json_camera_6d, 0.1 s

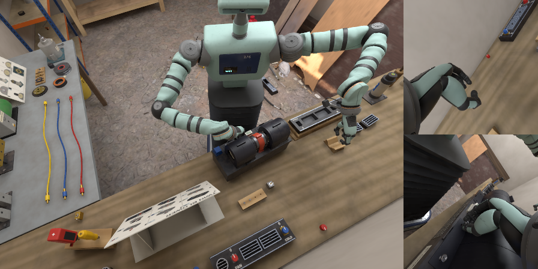R 177 19 1011, 14 53 83, 84 -52 19, 2, tips 13 31 104, 20 48 105, 5 43 105. L 557 16 833, 8 53 84, -15 -83 54, 9, tips 14 -24 91, 15 -55 91, 5 -37 62. Base. Camera 992, -8 -54 -84
{"right": {"position": [0.177, 0.019, 1.011], "rotation": [-0.528, -0.670, 0.521, 0.837, -0.515, 0.185], "gripper": 0.002, "thumb": [0.013, 0.031, 0.104], "index": [0.020, 0.048, 0.105], "middle": [0.005, 0.043, 0.105]}, "left": {"position": [0.557, 0.016, 0.833], "rotation": [-0.986, 0.168, -0.018, -0.151, -0.828, 0.539], "gripper": 0.009, "thumb": [0.014, -0.024, 0.091], "index": [0.015, -0.055, 0.091], "middle": [0.005, -0.037, 0.062]}, "base": [0.000, 0.000, 0.000]}

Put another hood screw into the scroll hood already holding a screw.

{"right": {"position": [0.177, 0.020, 1.012], "rotation": [-0.529, -0.670, 0.521, 0.835, -0.519, 0.181], "gripper": 0.000, "thumb": [0.012, 0.033, 0.104], "index": [0.020, 0.046, 0.105], "middle": [0.006, 0.043, 0.105]}, "left": {"position": [0.557, 0.016, 0.833], "rotation": [-0.986, 0.168, -0.018, -0.151, -0.828, 0.540], "gripper": 0.009, "thumb": [0.014, -0.024, 0.091], "index": [0.014, -0.054, 0.091], "middle": [0.005, -0.037, 0.062]}, "base": [0.000, 0.000, 0.000]}
